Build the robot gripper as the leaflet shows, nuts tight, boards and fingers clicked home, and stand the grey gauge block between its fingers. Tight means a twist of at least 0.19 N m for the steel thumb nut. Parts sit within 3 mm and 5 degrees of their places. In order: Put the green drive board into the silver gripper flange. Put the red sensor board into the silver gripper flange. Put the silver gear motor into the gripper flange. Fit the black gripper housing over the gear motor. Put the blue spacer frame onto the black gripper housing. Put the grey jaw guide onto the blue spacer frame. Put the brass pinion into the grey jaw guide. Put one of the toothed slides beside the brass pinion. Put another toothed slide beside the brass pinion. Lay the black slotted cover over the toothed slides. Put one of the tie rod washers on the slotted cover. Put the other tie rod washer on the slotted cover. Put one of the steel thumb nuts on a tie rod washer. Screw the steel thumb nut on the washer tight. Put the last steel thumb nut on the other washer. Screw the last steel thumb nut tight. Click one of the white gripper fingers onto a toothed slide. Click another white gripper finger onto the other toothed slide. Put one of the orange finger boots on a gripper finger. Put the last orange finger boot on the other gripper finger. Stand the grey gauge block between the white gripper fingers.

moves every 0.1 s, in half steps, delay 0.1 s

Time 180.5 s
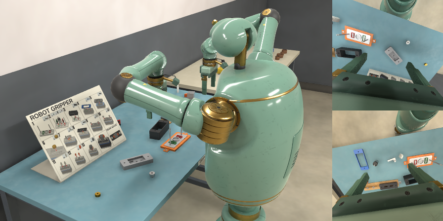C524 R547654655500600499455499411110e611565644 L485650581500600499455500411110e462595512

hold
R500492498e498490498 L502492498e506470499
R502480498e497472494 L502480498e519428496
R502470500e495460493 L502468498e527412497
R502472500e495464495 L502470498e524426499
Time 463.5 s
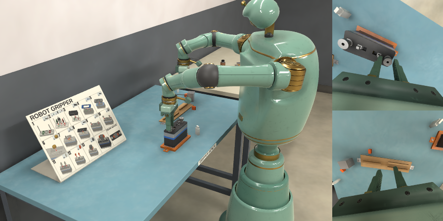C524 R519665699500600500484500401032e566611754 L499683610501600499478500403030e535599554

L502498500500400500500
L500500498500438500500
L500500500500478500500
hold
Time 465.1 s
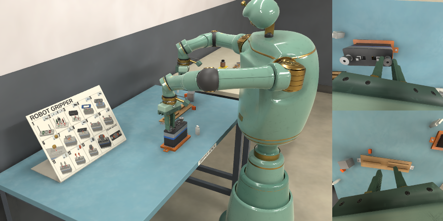C524 R519665699500600500484500401032e566611754 L499683610501600499426500432023e535603552

L500500500502606500500
L500500500502608500500
L500500500500608498500
L502500500500606498500
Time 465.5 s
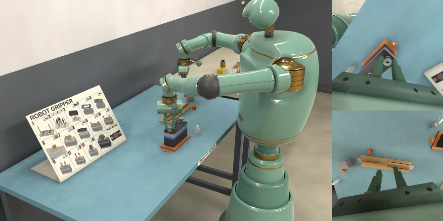C524 R519665699500600500484500401032e566611754 L499683610501600499400501507023e536609550

L502500500500606498500e502518496
L502500500500608498500
L502500500500608498500
L502500500500606498500
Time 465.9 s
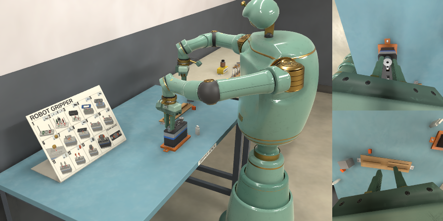C524 R519665699500600500484500401032e566611754 L498683610501600499437501578023e536614549

L502500498500606498500
L502500498500604498500
L502500498500588500500
L502500498500572500500
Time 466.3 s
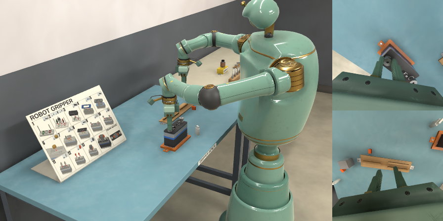C524 R519665699500600500484500401032e566611754 L499683610501600499510501600023e537619549

L500500498500564500500
L500500498500562500500
L500500498500562500500
L500500498500556500500e502502500
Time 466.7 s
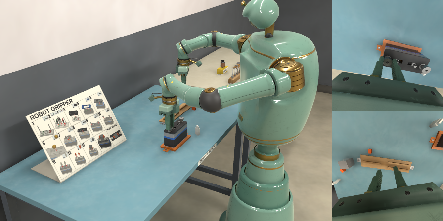C524 R519665699500600500484500401032e566611754 L499683610501600499555500583023e537623549

L501500496500536500500
L501500496500514500500
hold
hold
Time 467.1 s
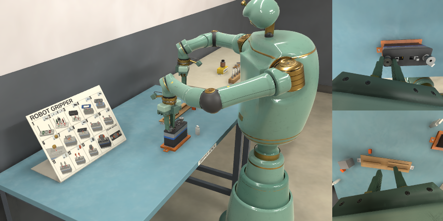C524 R519665699500600500484500401032e566611754 L499683610501600500572500570022e538623549

L500500498500508500500
L500500498500514500500
L500500498498510500500
L500500498498504500500
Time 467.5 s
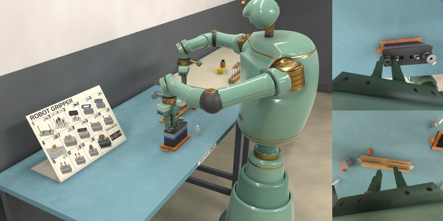C524 R519665699500600500484500401032e566611754 L499683610501600500576499565022e538623549

hold
hold
L500500498500502500510
hold
L500498498
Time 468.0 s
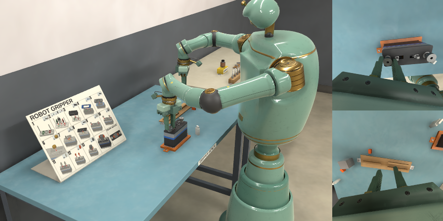C524 R519665699500600500484500401032e566611754 L499683610501600499577499564032e538623549

hold
hold
hold
R502492496 L502490500
